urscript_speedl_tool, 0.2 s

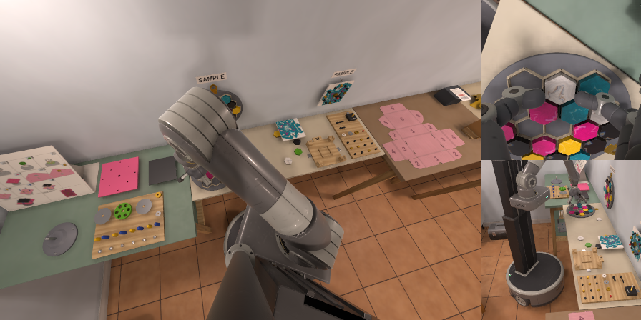R -220 845 311, -3 100 4, -69 -5 72, 38, tips 0 -32 158, 30 111 168, 0 28 161, -30 111 168. Base. Head 19 64. Camera 878, 0 90 43, 100 0 0

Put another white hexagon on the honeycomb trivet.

speedl(in_tool([-0.067, -0.032, -0.054, 0.06, 0.05, 0.09]), a=5)
rq_move(177)
set_thumb([0.000, -0.010, 0.000])
set_index([0.000, 0.035, -0.025])
set_middle([0.000, 0.021, 0.000])
set_ring([0.000, 0.037, -0.026])
set_base([0.000, 0.000, 0.00])
set_head([0.00, 0.00])
